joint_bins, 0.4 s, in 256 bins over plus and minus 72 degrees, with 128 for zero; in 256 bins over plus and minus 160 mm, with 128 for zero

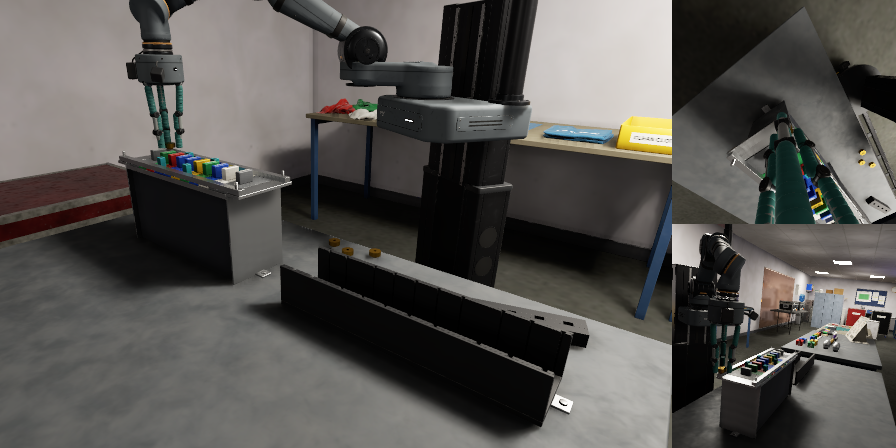R joints 26 -14 52 63 -22 76 20, 665 -163 211, 0 -1 -100, -79 -61 1, 30. Torso joints 808. Base. Camera 679 959 408, -35 -86 -36, -93 37 2

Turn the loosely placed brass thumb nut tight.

138 116 130 124 127 131 45 61 127 128 128 128
